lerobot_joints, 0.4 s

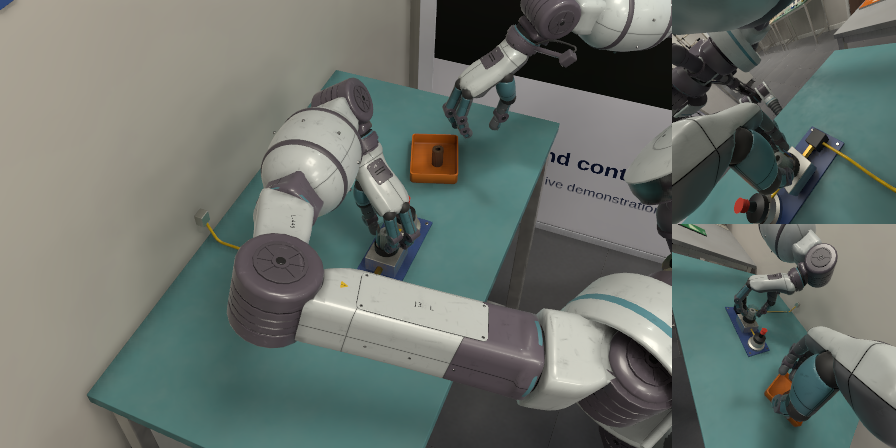R joints 129 56 -73 122 97 -69 8, 629 -102 165, 0 0 -100, 50 86 0, 36, tips 21 30 153, 30 86 154, 5 86 154. L joints -34 137 72 103 135 -103 -122, 604 182 84, 0 -2 -100, 100 0 0, 31, tips 19 -36 152, 29 -85 155, 5 -88 155. Torso joints 279. Camera -91 822 1133, 54 -42 -73, -65 -75 -5
{"right_j1.pos": 128.9, "right_j2.pos": 56.0, "right_j3.pos": -72.9, "right_j4.pos": 121.5, "right_j5.pos": 96.9, "right_j6.pos": -69.1, "right_j7.pos": 7.8, "right_grip.pos": 30, "right_thumb_x.pos": 21.2, "right_thumb_y.pos": 29.7, "right_thumb_z.pos": 152.9, "right_index_x.pos": 30.2, "right_index_y.pos": 86.1, "right_index_z.pos": 154.3, "right_middle_x.pos": 5.3, "right_middle_y.pos": 86.2, "right_middle_z.pos": 154.2, "left_j1.pos": -34.2, "left_j2.pos": 136.8, "left_j3.pos": 72.3, "left_j4.pos": 103.3, "left_j5.pos": 134.8, "left_j6.pos": -102.7, "left_j7.pos": -121.7, "left_grip.pos": 26, "left_thumb_x.pos": 19.5, "left_thumb_y.pos": -35.5, "left_thumb_z.pos": 152.4, "left_index_x.pos": 29.3, "left_index_y.pos": -85.0, "left_index_z.pos": 154.5, "left_middle_x.pos": 5.4, "left_middle_y.pos": -88.0, "left_middle_z.pos": 154.6, "t1.pos": 279.4}

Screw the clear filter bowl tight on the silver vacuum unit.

{"right_j1.pos": 128.9, "right_j2.pos": 56.0, "right_j3.pos": -72.9, "right_j4.pos": 121.5, "right_j5.pos": 96.8, "right_j6.pos": -69.0, "right_j7.pos": 7.7, "right_grip.pos": 30, "right_thumb_x.pos": 21.4, "right_thumb_y.pos": 30.3, "right_thumb_z.pos": 152.9, "right_index_x.pos": 30.2, "right_index_y.pos": 85.2, "right_index_z.pos": 154.3, "right_middle_x.pos": 5.3, "right_middle_y.pos": 85.7, "right_middle_z.pos": 154.2, "left_j1.pos": -34.3, "left_j2.pos": 141.7, "left_j3.pos": 73.2, "left_j4.pos": 106.1, "left_j5.pos": 124.2, "left_j6.pos": -112.8, "left_j7.pos": -144.9, "left_grip.pos": 14, "left_thumb_x.pos": 20.8, "left_thumb_y.pos": -44.8, "left_thumb_z.pos": 150.4, "left_index_x.pos": 29.2, "left_index_y.pos": -78.3, "left_index_z.pos": 153.0, "left_middle_x.pos": 5.9, "left_middle_y.pos": -82.4, "left_middle_z.pos": 153.1, "t1.pos": 279.8}
